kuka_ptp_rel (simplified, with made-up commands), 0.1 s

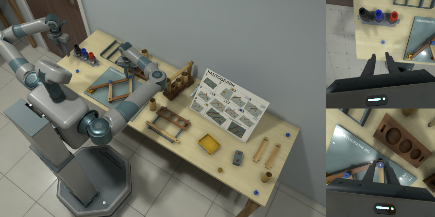R joints 87 5 -93 84 -92 86 -131, 595 84 61, 0 0 -100, 51 -86 0, 34. L joints 104 86 -87 128 101 -102 -118, 394 465 203, 0 0 -100, 32 -95 0, 36. Torso joints 632. Base. Camera -244 -871 1534, 44 34 -83, 62 -78 0

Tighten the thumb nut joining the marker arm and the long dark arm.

R: PTP_REL {A1 -0.01, A2 -0.03, A3 0.01, A4 -0.13, A5 0.02, A6 0.04, A7 -0.15}
